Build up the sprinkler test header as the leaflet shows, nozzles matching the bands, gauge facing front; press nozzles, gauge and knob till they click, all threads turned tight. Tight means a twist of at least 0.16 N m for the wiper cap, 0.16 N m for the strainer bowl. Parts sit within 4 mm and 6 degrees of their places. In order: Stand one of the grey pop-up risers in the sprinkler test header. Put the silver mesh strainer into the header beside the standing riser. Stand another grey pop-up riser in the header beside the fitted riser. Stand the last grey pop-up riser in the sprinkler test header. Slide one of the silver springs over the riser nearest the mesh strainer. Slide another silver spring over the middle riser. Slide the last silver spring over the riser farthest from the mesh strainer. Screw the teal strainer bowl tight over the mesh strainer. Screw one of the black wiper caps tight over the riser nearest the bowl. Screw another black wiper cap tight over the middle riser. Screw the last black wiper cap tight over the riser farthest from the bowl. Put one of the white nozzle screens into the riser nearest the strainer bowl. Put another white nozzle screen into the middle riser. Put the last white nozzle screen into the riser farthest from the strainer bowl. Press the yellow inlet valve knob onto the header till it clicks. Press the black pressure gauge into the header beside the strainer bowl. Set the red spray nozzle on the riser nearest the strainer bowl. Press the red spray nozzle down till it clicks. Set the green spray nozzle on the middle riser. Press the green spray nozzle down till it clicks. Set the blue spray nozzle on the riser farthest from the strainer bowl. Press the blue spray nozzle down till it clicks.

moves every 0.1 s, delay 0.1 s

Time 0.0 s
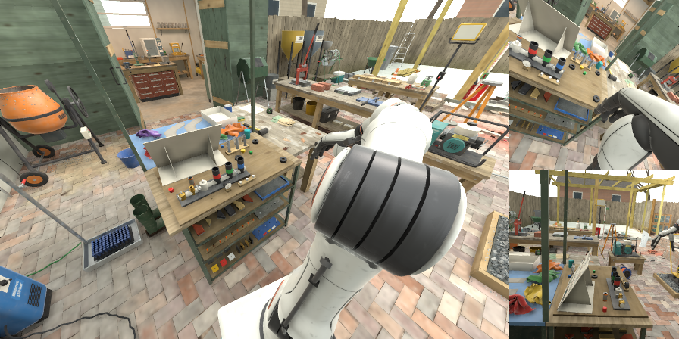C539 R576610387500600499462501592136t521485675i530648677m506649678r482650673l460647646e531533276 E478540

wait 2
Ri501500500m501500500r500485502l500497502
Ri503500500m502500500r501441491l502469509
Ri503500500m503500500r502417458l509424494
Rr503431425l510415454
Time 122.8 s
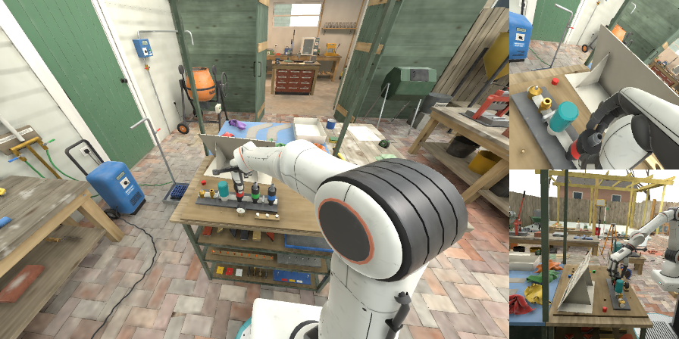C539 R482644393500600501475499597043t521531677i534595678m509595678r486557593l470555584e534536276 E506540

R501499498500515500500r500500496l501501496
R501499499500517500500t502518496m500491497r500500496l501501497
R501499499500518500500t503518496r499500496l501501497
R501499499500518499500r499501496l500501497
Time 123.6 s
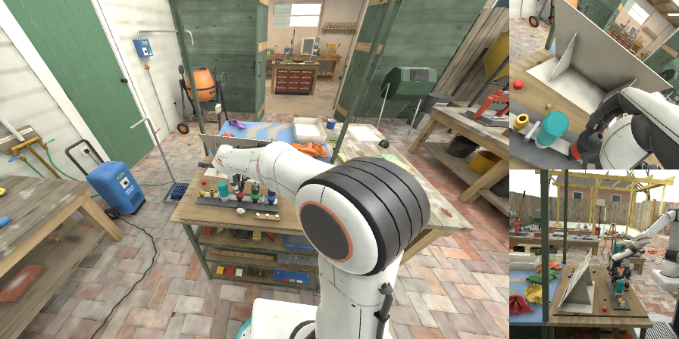C539 R483644393500600502525498597041t520533676i534595678m509596678r486558583l470558575e529537277 E506540

R501499499500518499500t504513498i498492498m499493498r499501497l500501497
R501499499500518499500r499502498
R501499499499518500500t505516498i498491498m499492498
R501499499499518500500t506518496m500491497r500502499
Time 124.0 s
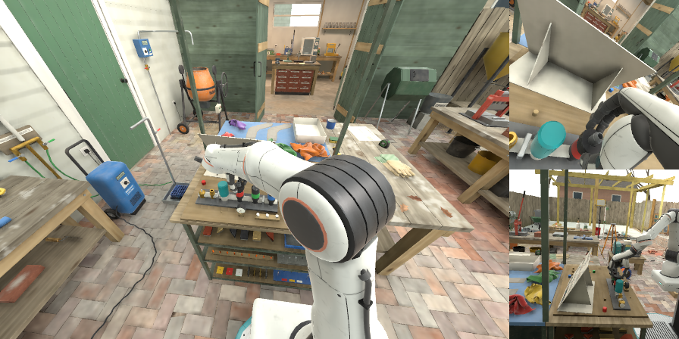C539 R483644393501600502550498587041t519532676i534595678m508596678r486559580l469560572e525539281 E506540

R501499499500518499500t506519496i498490497
R501499498500517499500
R501499499499513500500t507519496
R501499499500498500500
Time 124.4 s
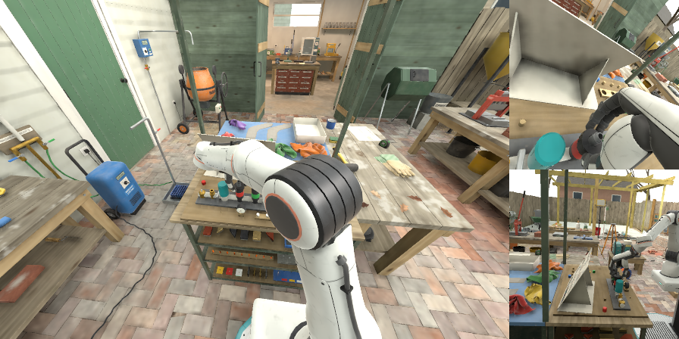C539 R483644393502600502570498572041t516533676i534594678m509596678r486560579l469560572e520542286 E506540

Rt511518497i498491498m499490497r499501500
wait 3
R501498499t508515497i498492498m500493497
Rt503506499i499497499m500497499
Rt500499500i500501500m500501500
R501496499t500499500i500501500m500501500
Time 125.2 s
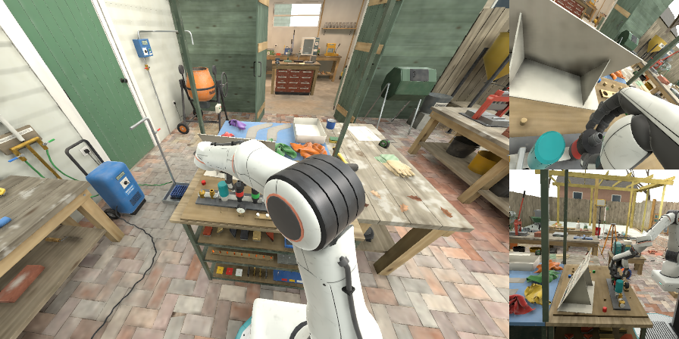C539 R483644393502600502566498575042t518532676i534595678m509596678r485561579l469559572e521542285 E506540

R501490499t500498500i500502500m500502500
R501483499t500498500i500502500m500502500
R501478498t501496500i500506500m500506500r500499501l500499501
R501476498t502492500i500511500m500510500r500498506l501498505
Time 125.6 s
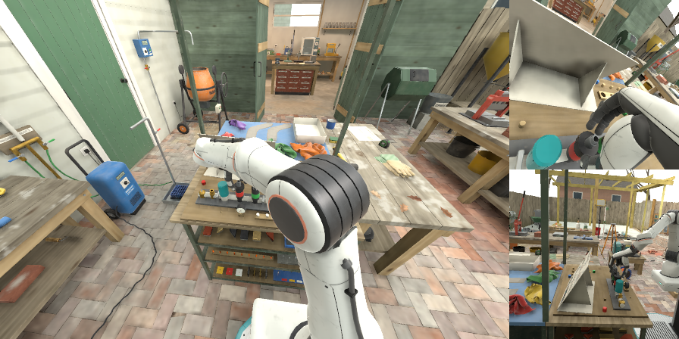C539 R483639393502600502567498574047t518529677i534598678m509599678r485561579l469559572e521542285 E506540

R501475499t502495500r500498505l500498504
R504476498t502498500i499506500r500498509l501498508
R512477496500498500500l500499505
R523481493500497500500t501501500r500499506l501500504
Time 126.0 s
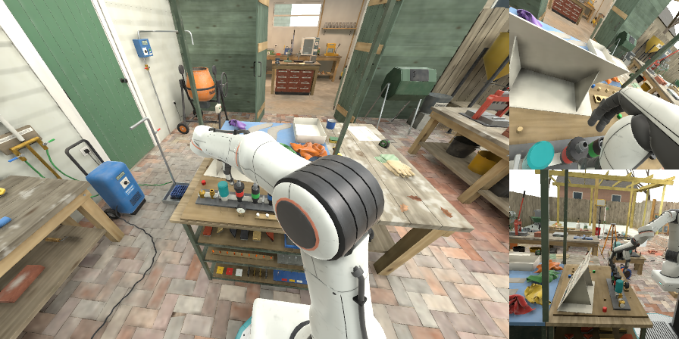C539 R484629393502600502566497575063t521524677i534608678m509608678r486558588l469556579e523540282 E506540

R536487490500495500500l501500502
R545492488500493500500r500500503l501500502
R550497486500492500500l500500502
R551501485500492500500l500500502
